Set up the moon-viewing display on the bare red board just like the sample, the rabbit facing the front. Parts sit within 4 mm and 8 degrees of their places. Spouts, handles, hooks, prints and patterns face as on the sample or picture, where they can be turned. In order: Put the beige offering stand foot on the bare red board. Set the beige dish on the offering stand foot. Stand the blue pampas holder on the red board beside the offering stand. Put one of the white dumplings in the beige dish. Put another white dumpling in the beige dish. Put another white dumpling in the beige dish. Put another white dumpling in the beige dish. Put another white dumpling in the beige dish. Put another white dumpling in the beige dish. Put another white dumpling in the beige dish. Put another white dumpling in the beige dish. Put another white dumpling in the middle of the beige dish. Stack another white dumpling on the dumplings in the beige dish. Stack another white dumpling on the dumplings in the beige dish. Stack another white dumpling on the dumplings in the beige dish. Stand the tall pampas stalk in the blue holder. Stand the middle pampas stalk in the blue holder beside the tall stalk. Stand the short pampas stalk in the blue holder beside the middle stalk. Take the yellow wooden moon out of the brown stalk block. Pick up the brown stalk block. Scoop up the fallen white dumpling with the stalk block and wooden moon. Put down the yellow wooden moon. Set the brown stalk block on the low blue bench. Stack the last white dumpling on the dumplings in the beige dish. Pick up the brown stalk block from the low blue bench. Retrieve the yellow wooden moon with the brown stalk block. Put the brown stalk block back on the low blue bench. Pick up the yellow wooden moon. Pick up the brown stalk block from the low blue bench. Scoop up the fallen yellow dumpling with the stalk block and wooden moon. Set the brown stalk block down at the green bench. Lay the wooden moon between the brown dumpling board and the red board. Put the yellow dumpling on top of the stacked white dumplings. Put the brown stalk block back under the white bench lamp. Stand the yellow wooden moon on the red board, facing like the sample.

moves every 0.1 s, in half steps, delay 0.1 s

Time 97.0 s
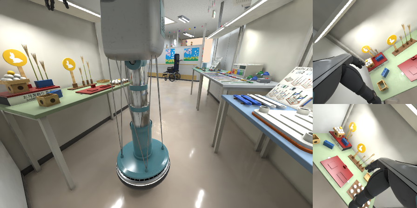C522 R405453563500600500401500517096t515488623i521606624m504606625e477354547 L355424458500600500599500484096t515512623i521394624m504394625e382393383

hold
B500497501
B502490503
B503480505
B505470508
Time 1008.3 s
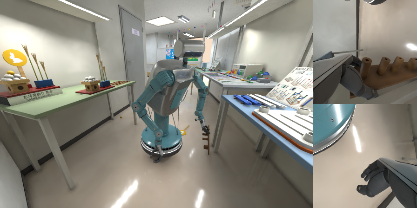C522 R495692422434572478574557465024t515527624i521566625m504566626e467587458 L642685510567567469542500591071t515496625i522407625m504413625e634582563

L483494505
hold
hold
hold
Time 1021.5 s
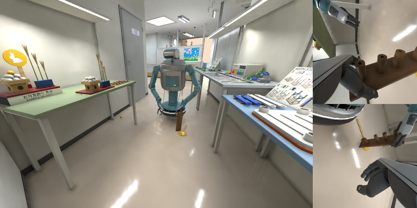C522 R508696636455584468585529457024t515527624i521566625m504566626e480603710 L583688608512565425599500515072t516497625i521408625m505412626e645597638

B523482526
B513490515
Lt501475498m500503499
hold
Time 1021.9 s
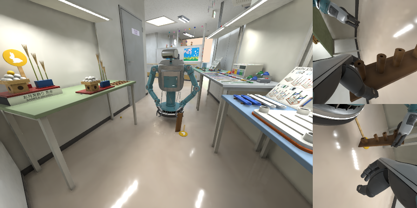C522 R505696625458584465588529463024t515527624i521566625m504566626e470603694 L582688602517565426598500522072t517497625i521408625m505412626e641597636

hold
hold
hold
L498498510
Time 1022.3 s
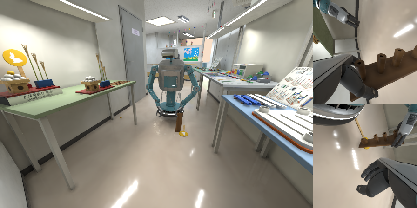C522 R505696626457583465588529462024t515527624i521566625m504566626e471603695 L582688602516565426598500522072t517496625i521407625m504411626e641597636

L496498520
L497496526t500476499
L494496527
L494496527
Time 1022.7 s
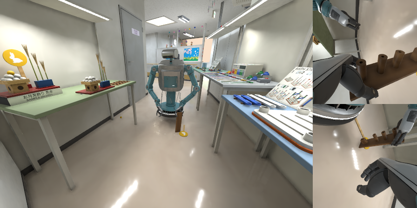C522 R505696626457584465588529463024t515527624i521566625m504566626e470603695 L581687606516565426598500522072t517496625i521407625m505412625e641597638

L494496529
L498496530500498500500t499475499
L502494531
L506496530500496500500
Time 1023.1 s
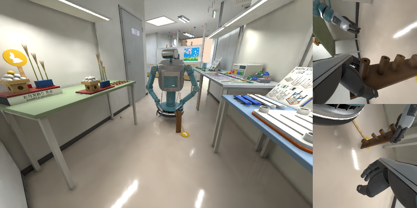C522 R505696626457584465588529463024t515527624i521566625m504566626e470603695 L580687613517565426597500523071t516496625i521407625m505412625e641598641

L509498528500496500500
L511500527500494500500
L513498525500494498500
L513498525500494498500
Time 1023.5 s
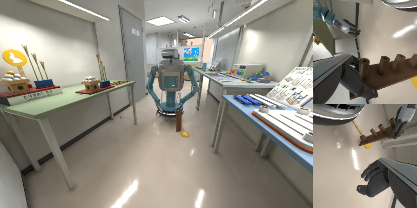C522 R505696626457583465588529463024t515527624i521566625m504566626e470603695 L583687618520565427596500526071t515496625i521407625m505412625e642599644

L513500525500494500500e500502510
L513500525500494500500
L510498520500494500500
L505498513
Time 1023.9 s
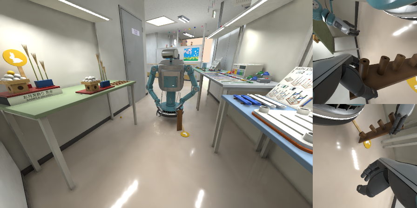C522 R505696626457583465588529463024t515527624i521566625m504566626e470603695 L585687624523565428595500530071t515496625i521407625m505412625e643599647

hold
hold
L508500500
L516500499500502500500
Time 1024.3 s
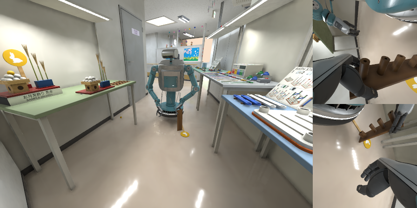C522 R505696626457583465588529463024t515527624i521566625m504566626e470603694 L586686625524565428595500531071t515496625i521407625m505412625e643600648

L523500498500504500500
L523500496
L523500496500504500500
L523498496
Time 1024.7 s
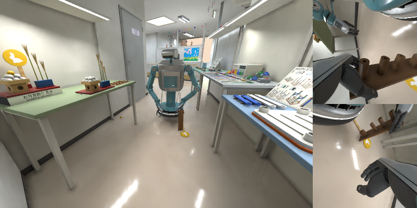C522 R505696626457583465588529463024t515527624i521566625m504566626e470603694 L591687624522565428596500529071t515496625i521407625m505412625e646598647

L523498496500504502500
L523500496
L518500489500502500500
L511500484500502500500
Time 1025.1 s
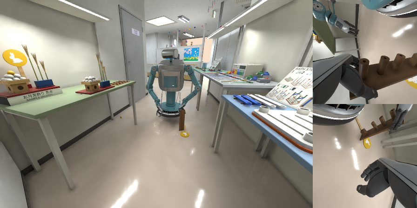C522 R505696626457583465588529463024t515527624i521566625m504566626e470603695 L595687623520565427596501527071t515496625i521407625m505412625e649596647

L502500480
L496500479
L492498478
L494498478
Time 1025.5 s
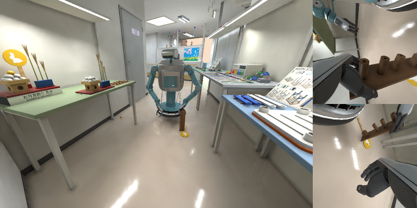C522 R505696626457583465588529463024t515527624i521566625m504566626e470603695 L596687619519565427597501526071t515496625i521407625m505412625e650595645

L496498479
L498498477
L503498476e497496483
L505500476e499496484
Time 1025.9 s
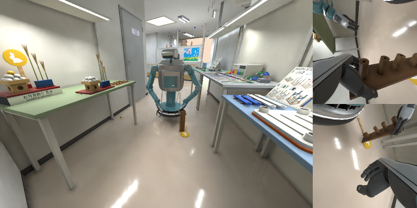C522 R505696626457583465588529463024t515527624i521566625m504566626e470603695 L595687614519566427596501526071t515496625i521407625m505412625e649595643

L506500479
L508498479
L509498477
L508498479
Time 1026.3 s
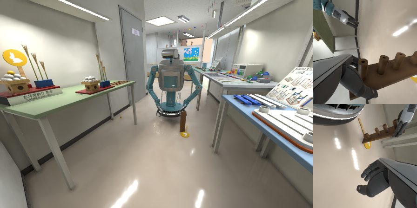C522 R505696626457583465588529462024t515527624i521566625m504566626e470603695 L596687609519566427597501526071t515496625i521407625m505412625e650594640

L510498480
L512498480
L512500480
L512500480
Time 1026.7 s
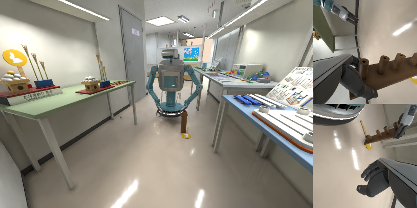C522 R505696626457583465588529463024t515527624i521566625m504566626e470603695 L599687605519565427597501526071t515496625i521407625m505412625e651593638

L510498480
L512498480
L512498482
L512500480
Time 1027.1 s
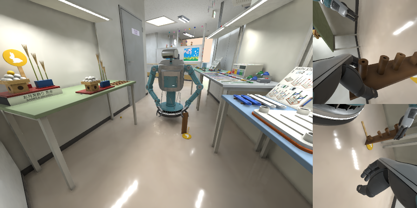C522 R505696626457583465588529463024t515527624i521566625m504566626e470603695 L601687601519566427597501526071t515496625i521407625m505412625e652591637

L512500480
L512498480
L512498482
L512498480
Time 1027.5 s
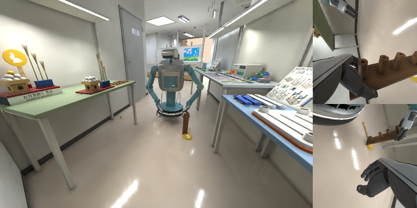C522 R505696626457583465588529463024t515527624i521566625m504566626e470603695 L604687597519566427597501526071t515496625i521407625m504412625e652590635

L512498480
L510498480
L510500482
L512500480
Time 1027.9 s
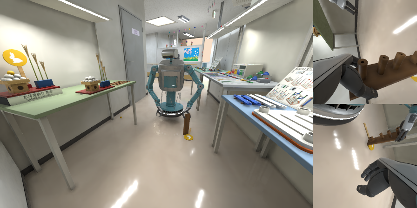C522 R505696626457583465588529463024t515527624i521566625m504566626e470603695 L606687592519566427597501526071t515496625i521407625m504412625e653589634

L512498480
L512498480i500522500m500502501
L512498480e496496487
L512500480e496496487
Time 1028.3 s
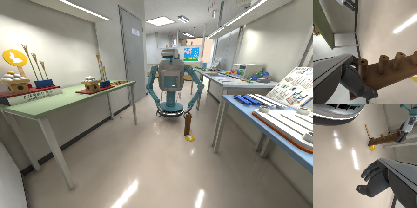C522 R505696626457583465588529463024t515527624i521566625m504566626e470603695 L609687588519566427597501526071t515496625i522407626m504412626e653588633

L512498482
L509500485t501476498m500503499
L506498491
hold
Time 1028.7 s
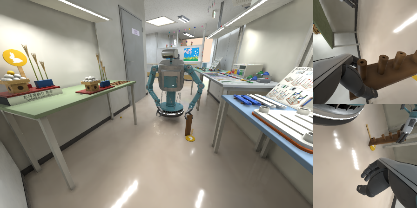C522 R505696626457583465588529463024t515527624i521566625m504566626e470603694 L611687584519566427597501526071t515496625i522407626m504412626e653588631

hold
hold
hold
hold
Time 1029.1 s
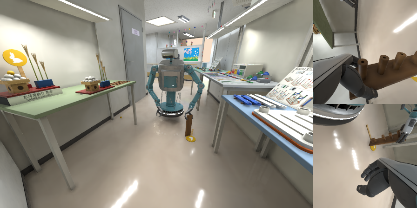C522 R505696626457583465588529463024t515527624i521566625m504566626e470603694 L611687584519566427597501526071t515496625i522407626m504412626e653587630

hold
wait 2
L498498508
L497498516t502476498i498522499m500502500
L496496520
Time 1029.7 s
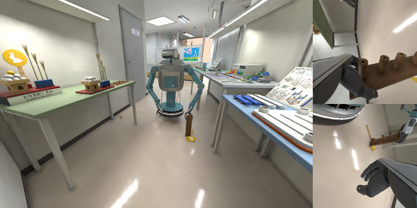C522 R505696626457583465588529463024t515527624i521566625m504566626e470603694 L611687585519566427597501526071t515496625i522407626m504413626e653587631

L495496524
L496496528
L498494532
L502492533500502500500
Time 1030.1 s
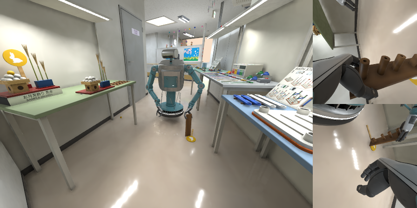C522 R505696626457583465588529463024t515527624i521566625m504566626e470603694 L610686590519565427597501526070t516496625i522407625m504413626e654588633

L505492536t501477499i498521500m501500500
L509492535500502502500
L511492535500504502500
L513492535
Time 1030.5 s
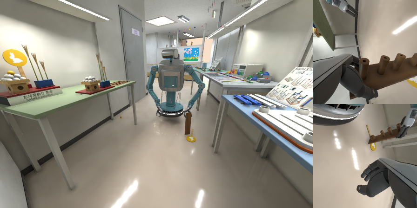C522 R505696626457583465588529463024t515527624i521566625m504566626e470603694 L611685597518566427597501525071t516496625i522407625m505413626e657587635

L513492535500504500500
L511492535
L511492535500502502500e509494504
L510492531500502502500
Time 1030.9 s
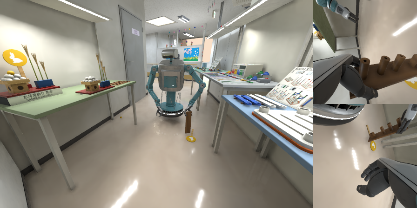C522 R505696626457583465588529463024t515527624i521566625m504566626e470603694 L614683604516566426597502522071t516496625i521407625m505413626e660585638

L509492524500502500500
L505494515
L501498506
hold
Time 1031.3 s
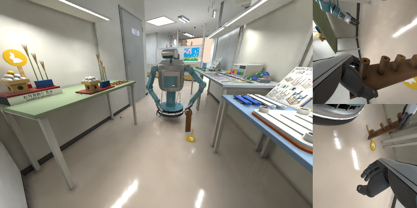C522 R505696626457583465588529463024t515527624i521566625m504566626e470603695 L615682610515566426598502521071t516496625i521407625m505413626e662584639

hold
hold
B504498506
B511493518
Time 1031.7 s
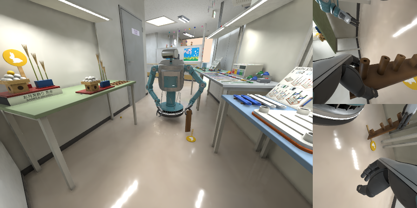C522 R505696626457583465588529463024t515527624i521566625m504566626e470603695 L615682610515566426598502521071t516496625i521407625m505413626e662584639

B520488531
B528483542
B536479553
B541476561
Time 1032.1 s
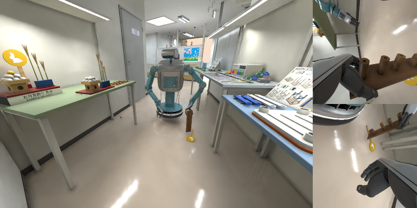C522 R507696614460583462591529470024t515527624i521566625m504566626e467603680 L618682608521566427596502530071t516496625i521407625m505413626e662584641

B546474568
B549473573
B551473575
B550472575
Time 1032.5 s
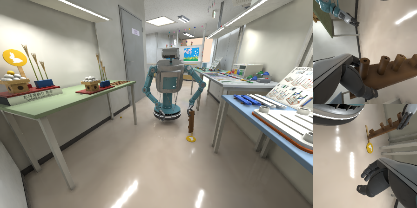C522 R516696587469583454595529489024t515527624i521566625m504566626e462603643 L625682604535566433587502548071t516496625i521407625m505413626e662584645

B549473573
B546474569
B542477563
B536479555
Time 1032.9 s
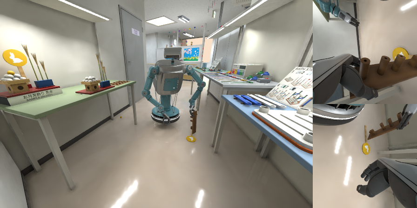C522 R531696561480583449595529511024t515527624i521566625m504566626e467603603 L634682601549566443574502567071t516496625i521407625m505413626e660584649

B530483545
B522487534
B514492521
B506496509
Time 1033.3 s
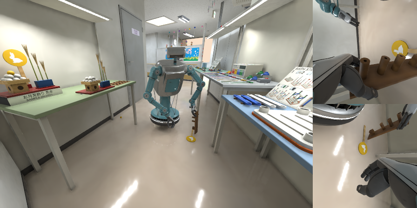C522 R544696546488584447592529524024t515527624i521566625m504566626e474603579 L640682600557566451564502577071t516496625i521407625m505413626e659584652

hold
hold
hold
hold
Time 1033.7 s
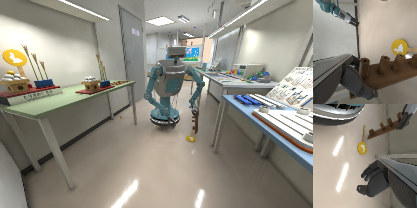C522 R545696544489584446592529526024t515527624i521566625m504566626e475603576 L641682600558566451563502578071t516496625i521407625m505413626e659584652

L500504500
L500508500
L498510500
L498508500
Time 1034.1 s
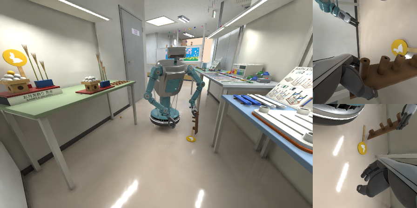C522 R545696544488583446592529526024t515527624i521566625m504566626e475603576 L641683600558566451563502578071t516496625i521407625m505413626e658585652

L500506500
Lt500476499i499522500m499501500
hold
hold
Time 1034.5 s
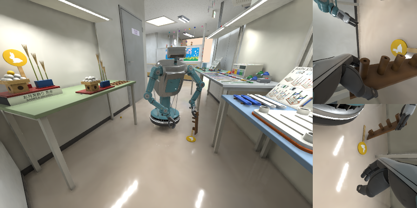C522 R545696544489583446592529526024t515527624i521566625m504566626e475603576 L641685600558566451563502578071t516496625i521407625m505413626e657586651

B499500500
B494496500
B487492500
L498496502 B484491500
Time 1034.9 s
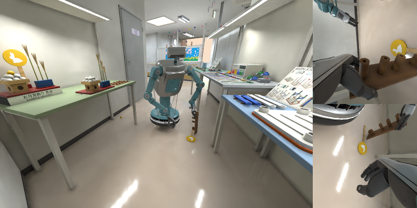C522 R544696545488584446592529526024t515527624i521566625m504566626e474603577 L640685601558566451563502578071t515496625i522407625m504413626e657586652

hold
hold
hold
hold
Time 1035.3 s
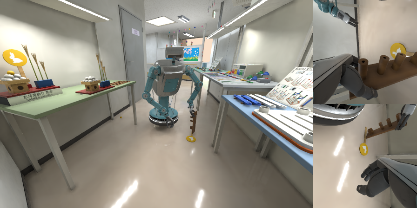C522 R540696547489583446592529526024t515527624i521566625m504566626e470603579 L636685604558566451563502578070t515495625i522407625m504413626e652586655

hold
hold
L504498499t501477499i498521500m501503499
L511500496500502500500
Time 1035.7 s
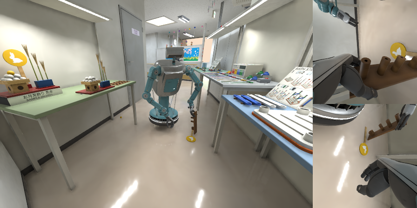C522 R540696547489583446592529526024t515527624i521566625m504566626e470603579 L636685603558566451563502578070t515495625i522407625m504413626e653586654

L515504495
L513506496500504500500
L504508503
L496508507
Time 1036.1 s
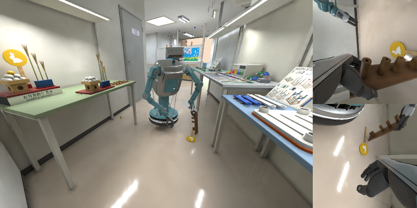C522 R540696547489583446592529526024t515527624i521566625m504566626e470603579 L639685602557566450564502577070t515495625i521407625m504414625e653586654

L488506510
L486500509
L484498509
L482498509
